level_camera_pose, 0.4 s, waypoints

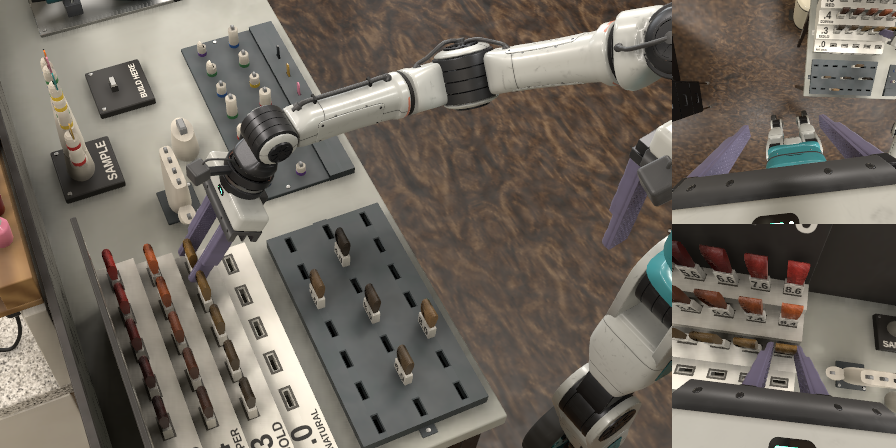R -197 1137 756, -46 86 -20, -40 0 92, 38. L 305 693 437, 0 100 0, -56 0 83, 128. Camera 1991, 1 81 59, 100 -1 0
R451784439454586480460500592038 L576673359500600500444500583128

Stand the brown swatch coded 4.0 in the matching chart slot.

R453783440454587480460500592043
